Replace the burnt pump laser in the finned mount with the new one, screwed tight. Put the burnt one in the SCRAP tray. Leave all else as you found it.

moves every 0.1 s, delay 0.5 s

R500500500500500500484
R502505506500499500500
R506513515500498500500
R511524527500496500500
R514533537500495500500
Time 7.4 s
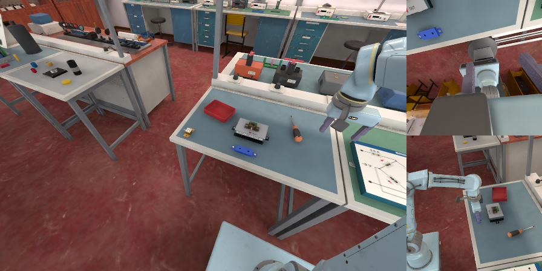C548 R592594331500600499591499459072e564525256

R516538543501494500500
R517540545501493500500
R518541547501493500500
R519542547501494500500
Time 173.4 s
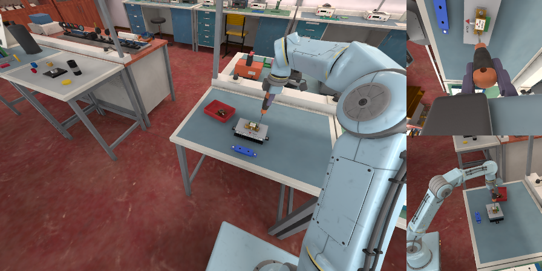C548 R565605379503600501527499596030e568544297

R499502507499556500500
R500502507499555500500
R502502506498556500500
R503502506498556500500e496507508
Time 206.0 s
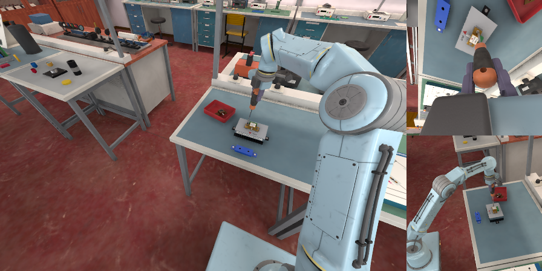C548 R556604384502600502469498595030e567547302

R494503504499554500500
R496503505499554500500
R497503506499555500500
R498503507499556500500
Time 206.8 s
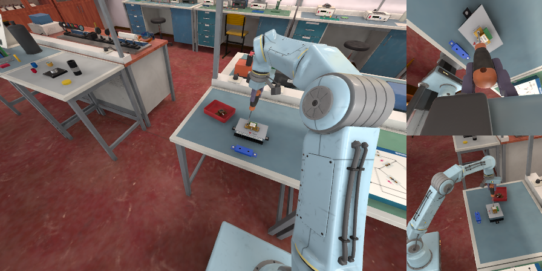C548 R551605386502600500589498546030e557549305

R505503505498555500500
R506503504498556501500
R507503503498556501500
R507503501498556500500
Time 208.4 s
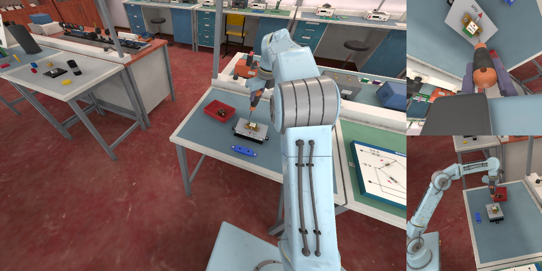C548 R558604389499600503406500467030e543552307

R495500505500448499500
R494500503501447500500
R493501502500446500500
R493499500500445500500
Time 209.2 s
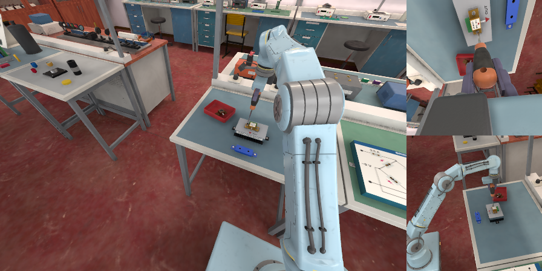C548 R555603391498600499486499401030e549554310

R496500495500445499500
R497500494501446499500
R498500493501445499500
R500499492500445500500
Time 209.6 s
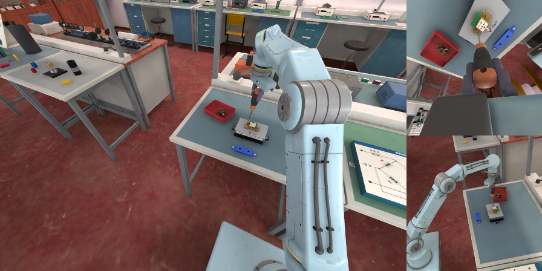C548 R552603390499600498564499423030e552553309

R502500493500445500500
R504500494500445500500
R504499494501445499500
R505500495501446499500
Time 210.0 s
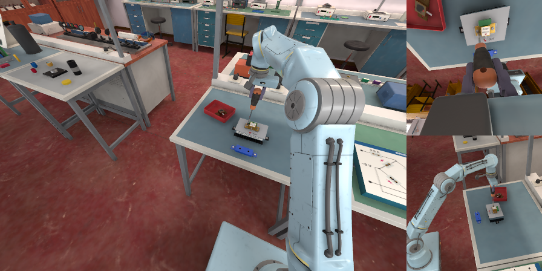C549 R551603388501600498599498485030e555551307

R506500496501446500500
R507500498500448500500
R507500500500448499500
R506500500500450500500
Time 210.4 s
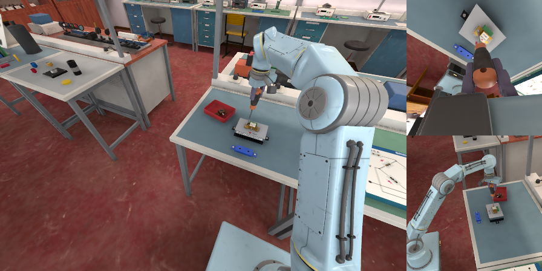C548 R552603385503600499577499563030e560548304

R504500500500468500500
R502499500500488500500
hold
hold
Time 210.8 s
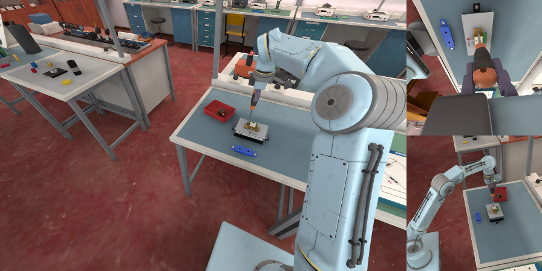C548 R554603384503600501507498600030e565547302

R500505501500500500500
R499508501500503500500
R497506500500521500500
R495502499500540500500
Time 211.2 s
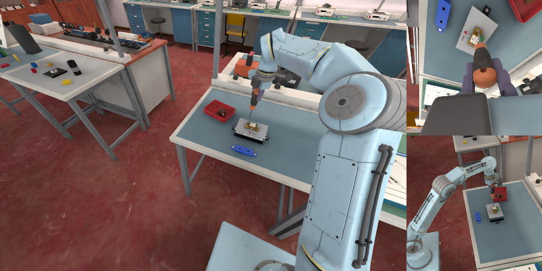C548 R556603384502600502469499595030e567548302

R494502500500550500500
R493502501500552500500
R494503503499553500500
R495503504499553500500
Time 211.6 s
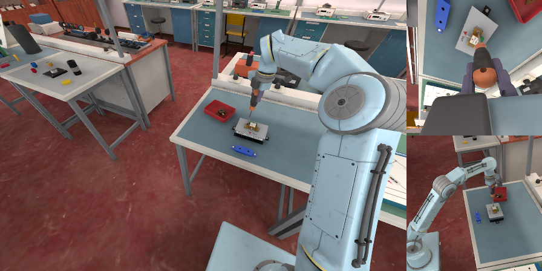C548 R555605384502600502481498598030e566548302

R495503505499554500500
R496503506499555500500
R498503507499555500500
R500503507499555500500
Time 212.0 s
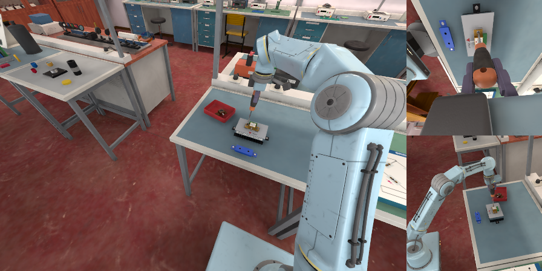C548 R553605384503600501546498589030e561548303

R501503507499556500500
R502503507499556500500
R503503506499556500500
R505503505498556501500
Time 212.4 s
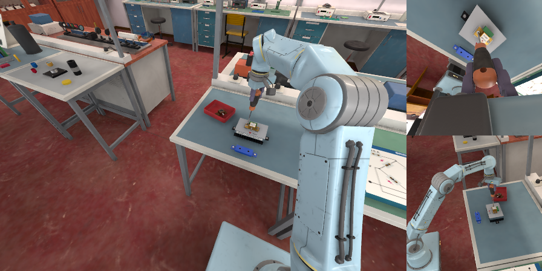C548 R551605386502600499596498528030e556550306

R506503504498555501500
R506503503498555500500
R506503501498555500500e497502503
R507503500498556501500
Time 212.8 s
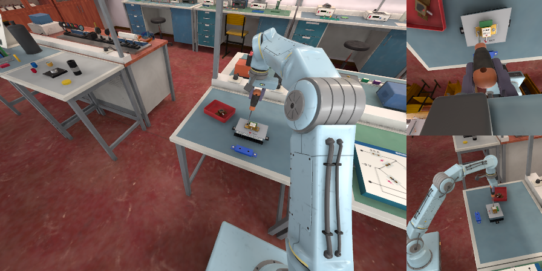C548 R551605390500600499585499448030e552552309

R507503498498556501500
R506503497498556501500
R505503496499555501500
R504504495498553501500
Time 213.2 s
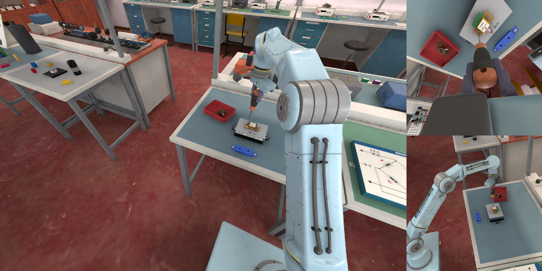C548 R554605391499600500519500402030e550554310

R503504494499553501500
R502502495499545501500
R500498497499525501500
R499495500499500500500
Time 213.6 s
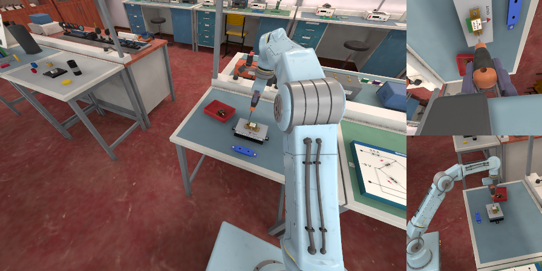C548 R557605391498600501440500420030e547553309

R497495503500473500500
R497498505500455500500
R496500505500449500500
R495499504500448500500
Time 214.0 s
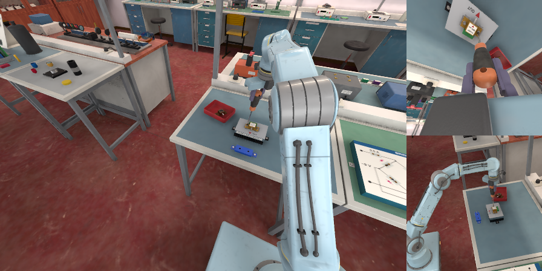C549 R558605389499600502403500477030e543552307

R494500504500448500500
R494500503500447500500
R493500501501447500500
R493500499501446500500
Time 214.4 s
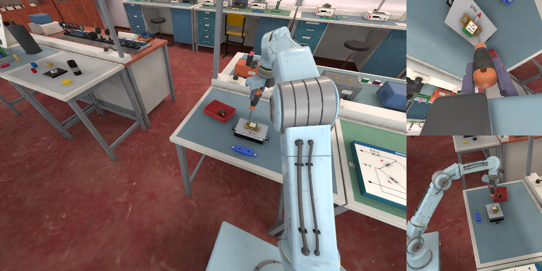C549 R557603390498600501424499435030e547553309

R493500497500445499500
R494500496500446499500
R495500495501446499500
R496500494501445500500
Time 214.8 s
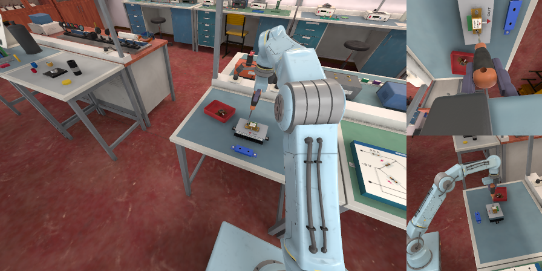C549 R554603391498600499503499400030e550554310

R497500494500446500500
R498500493500445499500
R500500493501445499500
R501500493501445500500
